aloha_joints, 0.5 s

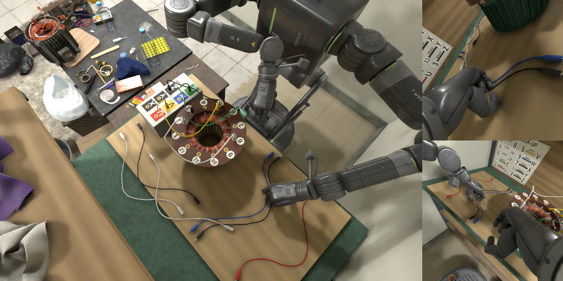R joints 99 6 -91 124 53 -77 111, 302 154 154, -12 32 -94, 94 35 0, 14, tips 17 27 106, 17 68 108, 7 43 74, -10 40 66, -22 39 59. L joints 90 79 -105 104 97 -35 -19, 451 358 12, 0 0 -100, -79 61 0, 5, tips 18 -33 107, 18 -62 108, 6 -43 74, -10 -40 66, -21 -39 59. Torso joints 261. Base. Camera 686 294 832, -23 -29 -93, -74 67 -2
[1.562, 1.374, -1.840, 1.811, 1.686, -0.612, -0.340, 0.05, 0.018, -0.033, 0.107, 0.018, -0.062, 0.108, 0.006, -0.043, 0.074, -0.010, -0.040, 0.066, -0.021, -0.039, 0.059, 1.733, 0.099, -1.591, 2.165, 0.931, -1.336, 1.936, 0.14, 0.017, 0.027, 0.106, 0.017, 0.068, 0.108, 0.007, 0.043, 0.074, -0.010, 0.040, 0.066, -0.022, 0.039, 0.059, 0.261, 0.000, 0.000, 0.000]

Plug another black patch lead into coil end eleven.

[1.557, 1.390, -1.835, 1.820, 1.689, -0.618, -0.351, 0.04, 0.018, -0.032, 0.107, 0.017, -0.061, 0.108, 0.006, -0.044, 0.073, -0.010, -0.040, 0.066, -0.021, -0.039, 0.059, 1.734, 0.099, -1.591, 2.166, 0.931, -1.336, 1.936, 0.14, 0.017, 0.027, 0.106, 0.017, 0.067, 0.108, 0.007, 0.043, 0.074, -0.010, 0.040, 0.066, -0.021, 0.039, 0.060, 0.261, 0.000, 0.000, 0.000]
